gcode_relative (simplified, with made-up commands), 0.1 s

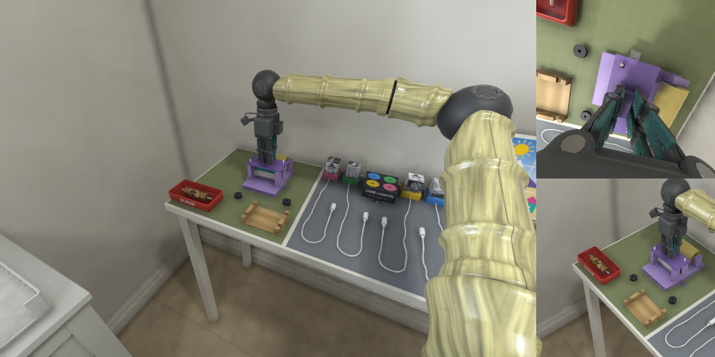R 769 -333 110, 0 0 -100, 64 -77 0, 15. Base. Head -25 34. Camera 131 -38 496, 75 -35 -56, -42 -91 0

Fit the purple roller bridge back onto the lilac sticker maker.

G91 G1 X0.0 Y0.0 Z0.0 A0.1 B0.1 C-0.1 S34.4
